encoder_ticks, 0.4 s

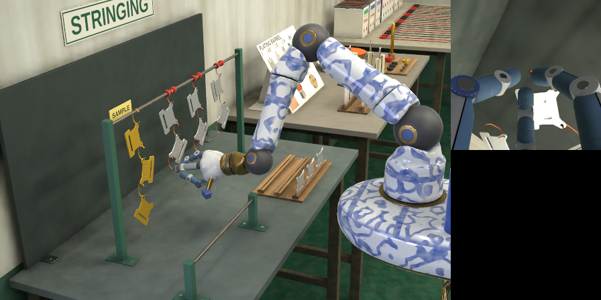R joints 16 54 34 120 19 -69 -35, 670 66 145, 95 -9 -29, 30 5 95, 14, tips 0 -15 146, 13 7 146, -14 8 147. Torso joints 510. Base. Camera -138 1449 855, 40 -83 -38, -90 -42 -4
2229,2662,2434,3410,2262,1264,1649,14,0,-15,146,13,7,146,-14,8,147,510,0,0,2048

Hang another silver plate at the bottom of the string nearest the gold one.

2230,2637,2437,3493,2265,1206,1675,15,0,-15,146,13,8,146,-14,8,147,510,0,0,2048
